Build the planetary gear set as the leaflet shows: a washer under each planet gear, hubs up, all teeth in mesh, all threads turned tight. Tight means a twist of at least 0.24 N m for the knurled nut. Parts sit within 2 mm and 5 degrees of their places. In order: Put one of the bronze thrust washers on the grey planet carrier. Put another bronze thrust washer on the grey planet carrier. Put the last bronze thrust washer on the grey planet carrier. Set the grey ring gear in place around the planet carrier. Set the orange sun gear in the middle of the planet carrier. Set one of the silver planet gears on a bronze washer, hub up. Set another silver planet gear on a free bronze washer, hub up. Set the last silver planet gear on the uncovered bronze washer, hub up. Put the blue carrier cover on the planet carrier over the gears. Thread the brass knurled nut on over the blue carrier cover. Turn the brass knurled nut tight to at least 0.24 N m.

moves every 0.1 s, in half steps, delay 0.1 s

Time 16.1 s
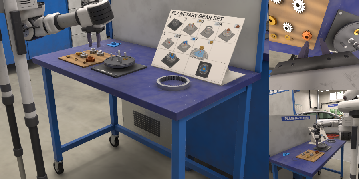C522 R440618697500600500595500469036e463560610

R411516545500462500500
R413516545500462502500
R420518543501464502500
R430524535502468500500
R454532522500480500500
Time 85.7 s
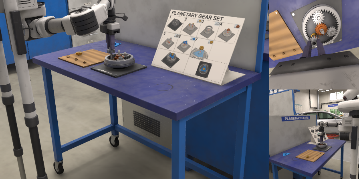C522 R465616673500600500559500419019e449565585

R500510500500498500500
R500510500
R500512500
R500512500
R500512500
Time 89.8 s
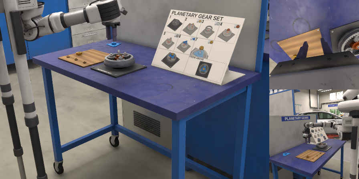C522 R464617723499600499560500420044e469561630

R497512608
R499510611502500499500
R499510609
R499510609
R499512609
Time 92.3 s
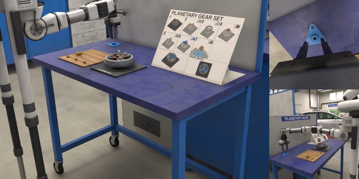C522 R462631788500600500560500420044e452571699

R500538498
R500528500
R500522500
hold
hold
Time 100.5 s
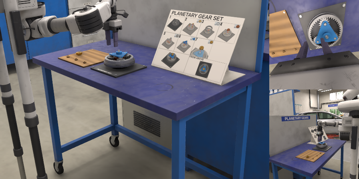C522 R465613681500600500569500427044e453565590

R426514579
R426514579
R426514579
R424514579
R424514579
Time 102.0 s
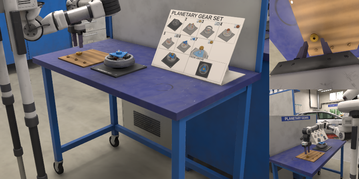C522 R415627732500600500569500427044e468560660

hold
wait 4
R500516500
R502530499
R502538499
R500534500
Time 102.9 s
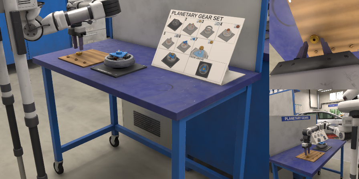C522 R415631732500600500569500427044e469562660

R498526500
R500518500
R500510500
hold
hold
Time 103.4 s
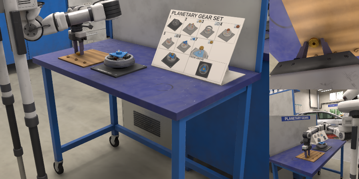C522 R415637732500600500569500427044e469565660

R500500500500498500480
hold
hold
hold
hold
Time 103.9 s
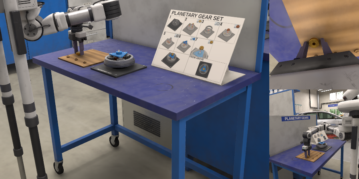C522 R415637732500600500569500428040e469565660

hold
hold
hold
R500480500
R500456500
R502426499
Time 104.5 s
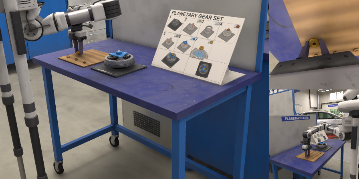C522 R415636732500600500569500428034e469565660

R506412493
R522410476500502500500
R539422458
R558450438
R568476428
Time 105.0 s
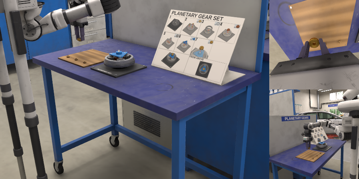C522 R421614726500600501569501427034e468555651

R574492423
R574494423
R574496421
R574496421
R574496421
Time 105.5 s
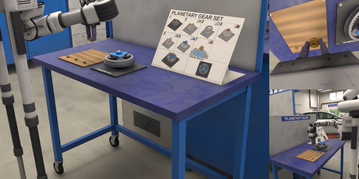C522 R440612706500600501569501427034e467559623

R574496423e466512408
R574496423498500500500
R574494421
R574496421
R574496423
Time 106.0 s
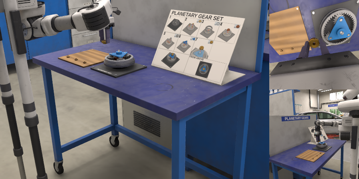C522 R459611687499600501569501428034e459563599

R573496427
R565498433
R544510451
R525522473
R511518490
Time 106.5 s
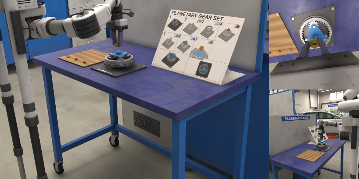C522 R474612671500600501569501428034e450568586

hold
hold
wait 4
R498502500
R498506500
R498508500
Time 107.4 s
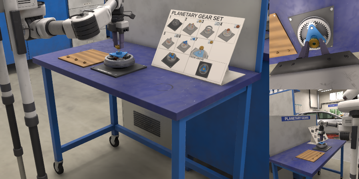C522 R475614670500600500569500428034e450569585

R500508500
R500510500
R500510500
R500508500
R500500500
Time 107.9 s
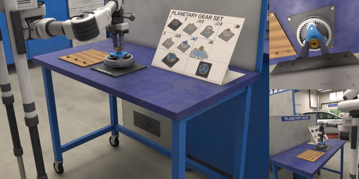C522 R475616670500600500569500428034e450570585

hold
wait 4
R500500500500546500500
R500500500500592500500
R500500500500616500500
R500500500500618500500
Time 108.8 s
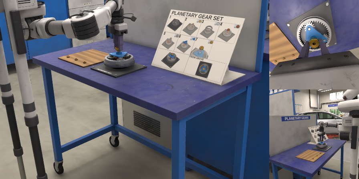C522 R475616670500600500544500410034e449568585

R500500500500618500500
R500500500500618500500
R500500500500618498500
R500500500500618498500
R500500500500618498500
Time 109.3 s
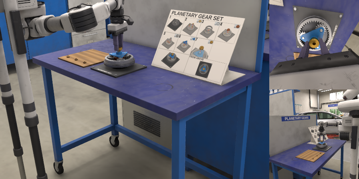C522 R475616670500600500445500417034e448561585

R500500500502618499500
R500500500502618499500
R500500500502618499500
R500500500500618498500
R500500500500618498500e495480505
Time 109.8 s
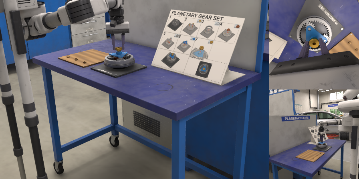C522 R475616670499600500400499506034e446553585

R500500500500618498500e499494504
R500500500500618498500
R500500500500618498500e502504500
R500500500500618498500
R500500500500618498500e504508501
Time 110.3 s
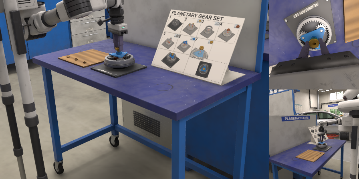C522 R475616670500600500455500589034e445550585

R500500500500618498500e502506500
R500500500502618500500
R500500500502618500500e500502500
R500500500502618500500e502504500
R500500500502618499500
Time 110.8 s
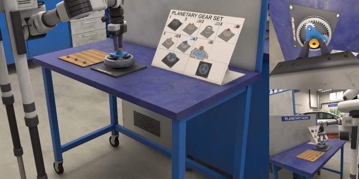C522 R475616670500600500554500584034e445550586

R500500500502618499500
R500500500502610499500e496492501
R500500500502572500500e505518497
R500498500500530500500
hold
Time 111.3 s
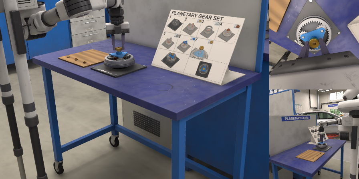C522 R475616670500600500600500508034e444548586

hold
R500500500500500500510
R500500500500500500508
hold
hold
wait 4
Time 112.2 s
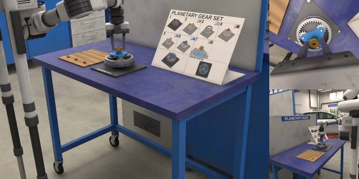C522 R475616670500600500600500505042e445549586

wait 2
R500500500500492500500
R500500500500456500500
R500500502500414500500
R500500502500392500500
R500500500498386500500e511538496
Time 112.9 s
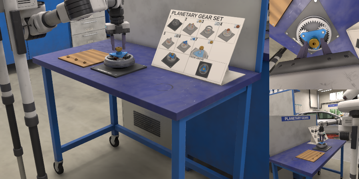C522 R475616670500600500594500535042e445551585

R500500500498386500500
R500500500500386500500
R500500500500386502500
R500500500498386500500
R500500500498386500500
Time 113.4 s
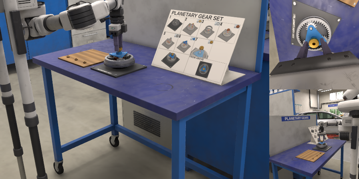C522 R475616670500600500521500598042e448560584

R500500500500386500500e508536500
R500500500500386502500
R500502500500386500500
R500502500500386500500
R500500500500388500500
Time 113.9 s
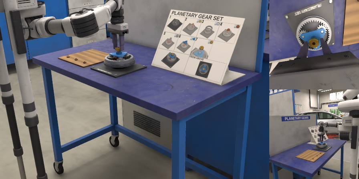C522 R475616670500600500429500570042e449568585

R500500500498386500500
R500500500498386500500e499494498
R500500500500386500500
R500500500500386500500
R500500500500386500500
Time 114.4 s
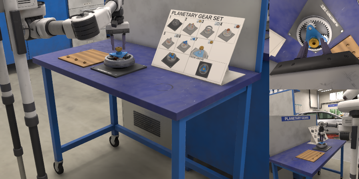C522 R475616670500600500403500477042e450570585

R500500500498386500500e500490502
R500500500498386501500e497478497
R500500500498386501500
R500500500500386500500
R500500500500386500500e500512498
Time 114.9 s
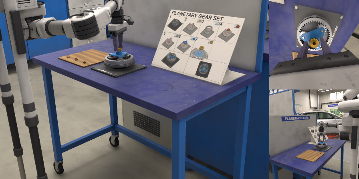C522 R475616670500600500467500405042e450570585

R500500500500386500500e496484499
R500500500498394500500
R500500498498432500500
R500500500500472502500
hold
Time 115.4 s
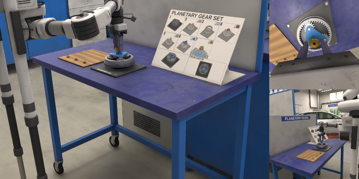C522 R475616670500600500550500414042e450570585

R500500500500500500482
R500500500
hold
hold
hold
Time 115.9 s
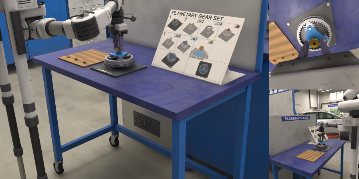C522 R475616670500600500555500416038e450570585

hold
R500500502500508500500
R500500502500546500500
R500500502502588500500
R500500500502610500500
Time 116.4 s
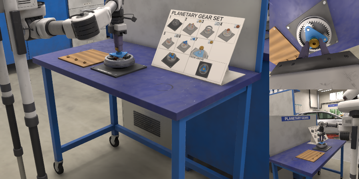C522 R475616670500600500537500407034e450569585

R500500502500614498500
R500500502500616498500
R500500502502616499500
R500500502502616500500
R500500502502616499500
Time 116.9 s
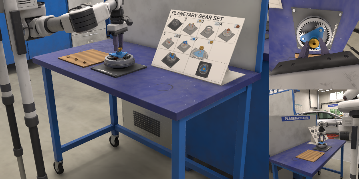C522 R475616670500600499440499420034e448562585

R500500502502616499500
R500500502502614499500
R500500502502614499500
R500500502502616499500
R500500502502616499500
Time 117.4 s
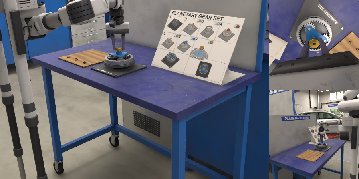C522 R475616670499600500400499508034e446555585

R500500502500616498500e496486501
R500500502500616498500e500494502
R500500502500616498500e500494502
R500500502500614498500e500502498
R500500502500614498500
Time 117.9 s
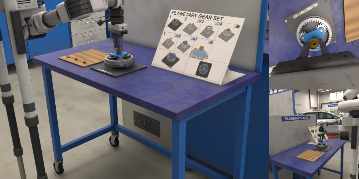C522 R475616670500600500447500585034e445550586

R500500502500616500500e502502500
R500500502500616500500e502506499
R500500502500616500500
R500500502502614499500e500504498
R500500502502614499500e500506498
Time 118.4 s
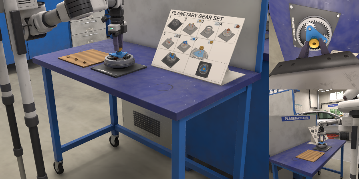C522 R475617670500600500553501585034e445550586

R500500502502616500500
R500500502502616500500
R500500500500608498500
R500500500500570498500
hold
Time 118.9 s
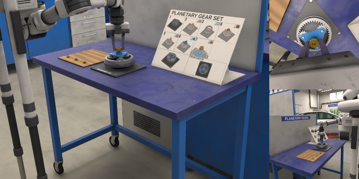C522 R475617670500600500600500504034e443545587

hold
R500500502500500500500
hold
hold
R500500500500500500510
R500500500500500500508
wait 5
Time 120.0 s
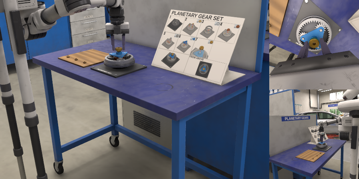C522 R475617670500600500600500499039e443543587

hold
R500500500500492500500
R500500500500456500500e506524491
R500500500500414500500
R500500500500392500500
R500500500500386500500
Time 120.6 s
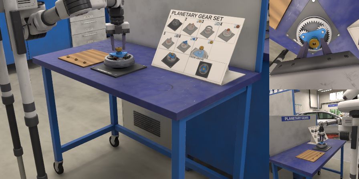C522 R475616670500600500598500519042e444547586

R500500502500386500500
R500500500498386500500
R500500500498386500500e511538496
R500500500500386500500
R500502500500386500500
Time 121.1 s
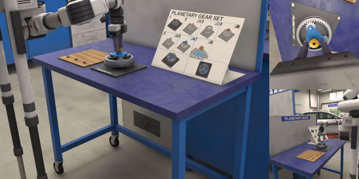C522 R475616670500600500527500596042e447556585

R500500500500386500500
R500500500498386500500
R500500500498386500500
R500500500498386500500
R500500500500386502500e508532502
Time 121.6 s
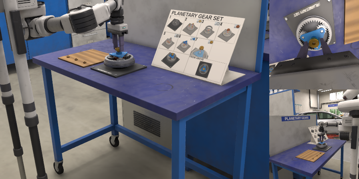C522 R475616670500600500441500581042e448564584

R500500500500386502500
R500500500500386500500
R500500500500386500500
R500500500498388500500
R500500500498388500500e500488502
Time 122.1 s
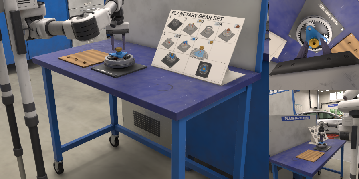C522 R475616670500600500401500483042e450571584

R500500500500386500500
R500500500500386502500
R500500500500386502500
R500502500500386500500e498486501
R500500500500386500500
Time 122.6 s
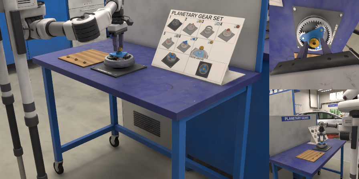C522 R475616670500600500461500408042e450572585

R500500500498386500500e500494500
R500500500500394500500
R500500500500430500500
hold
hold
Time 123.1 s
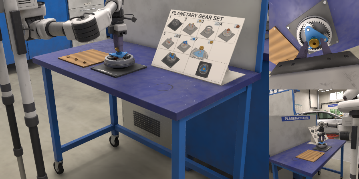C522 R475617670500600500544500410042e450572585

R500502500500500500482
hold
R500500500
hold
R500500502500508500500
